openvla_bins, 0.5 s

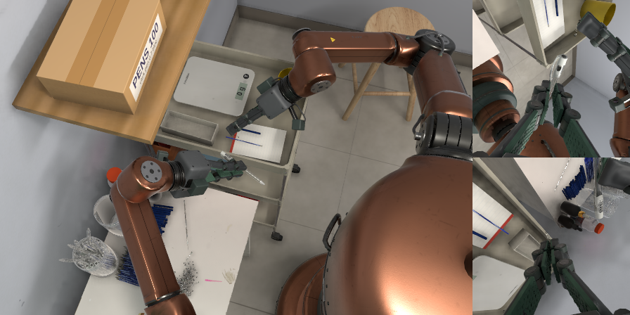R -3 -78 1164, -67 41 62, -44 44 -78, 3. L 0 28 1095, 71 -6 70, 46 -71 -53, 7. Camera 1976, -3 -39 -92

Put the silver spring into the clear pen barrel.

92 140 98 89 90 140 1 128 128 128 128 128 128 0
